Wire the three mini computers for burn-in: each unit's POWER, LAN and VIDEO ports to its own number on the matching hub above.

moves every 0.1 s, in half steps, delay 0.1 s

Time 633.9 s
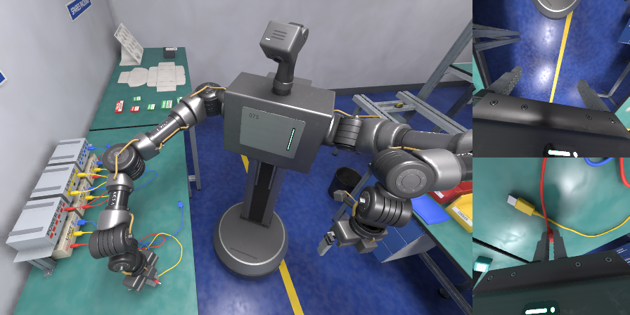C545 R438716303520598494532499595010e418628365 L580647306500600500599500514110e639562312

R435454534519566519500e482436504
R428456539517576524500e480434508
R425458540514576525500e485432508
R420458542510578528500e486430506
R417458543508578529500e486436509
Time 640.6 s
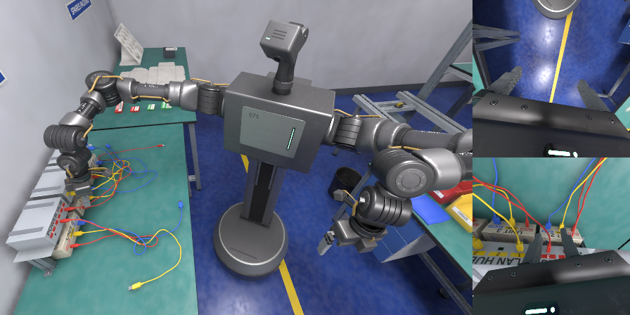C545 R366685365482597486562500421036e386601429 L580647306500600500599500514110e639562312

R538508614501424498500
R536512618500422500500
R534516621500424500500
R534522621501424498500
R534528621501424498500
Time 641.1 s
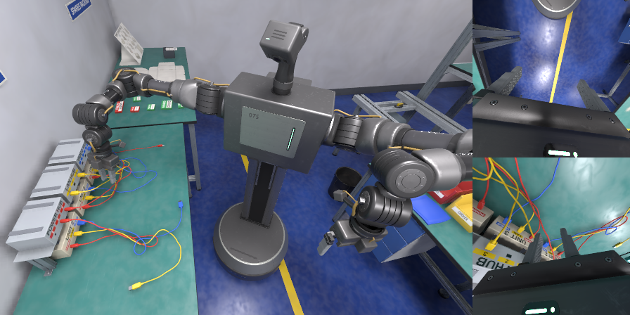C545 R375687393493597478597501474036e391611464 L580647306500600500599500514110e639562312

R534530621501422498500e549504600
R533530623500424500500e550472591
R532530625502424501500e548456577
R531530627500422500500e549466566
R528530623500422500500e543478556
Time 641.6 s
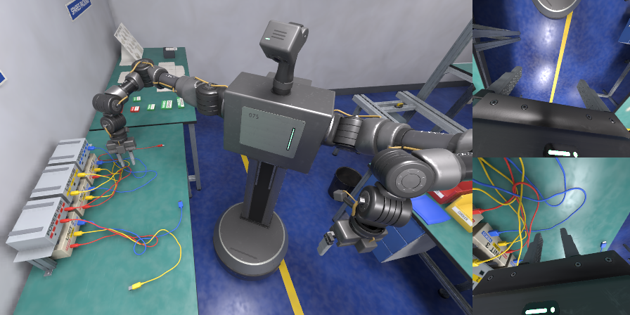C545 R384694423508597479593500537036e404611488 L580647306500600500599500514110e639562312

R529532626500424500500e544482550
R529532621500424500500e537482542
R529532621500424500500e533480535
R528530620500422500500e528478528
R527530618502424501500e523476521
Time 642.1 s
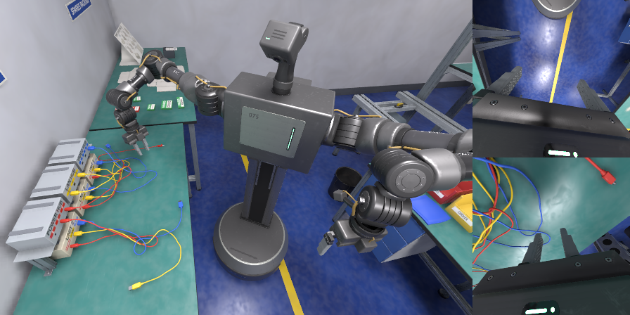C545 R391702454520597488551500586036e414606500 L580647306500600500599500514110e639562312

R525528612502424501500e519474516
R524528610502424501500e516474513
R521524599500432500500e513478509
R517520585500444500500e516486513
R512514560500462500500e510492507
